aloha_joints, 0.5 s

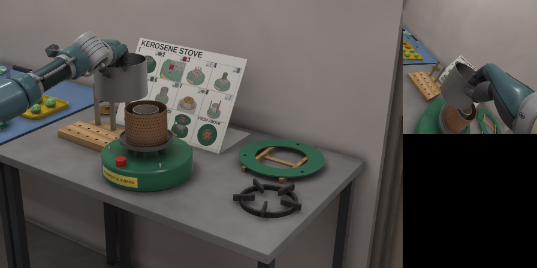R joints 89 116 -77 116 136 -42 -42, 403 -397 316, 46 25 -85, 76 38 53, 0, tips 16 41 123, 21 56 125, 4 54 125, -12 59 121, -28 53 109. Torso joints 619. Base. Camera -745 -1508 840, 75 53 -40, 58 -81 1
[1.554, 2.033, -1.348, 2.025, 2.376, -0.725, -0.739, 0.00, 0.016, 0.041, 0.123, 0.021, 0.056, 0.125, 0.004, 0.054, 0.125, -0.012, 0.059, 0.121, -0.028, 0.053, 0.109, 0.619, 0.000, 0.000, 0.000]

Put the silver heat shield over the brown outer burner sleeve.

[1.512, 2.017, -1.367, 1.923, 2.315, -0.657, -0.712, 0.00, 0.017, 0.056, 0.117, 0.020, 0.046, 0.121, 0.004, 0.049, 0.123, -0.012, 0.058, 0.121, -0.027, 0.053, 0.109, 0.619, 0.000, 0.000, 0.000]
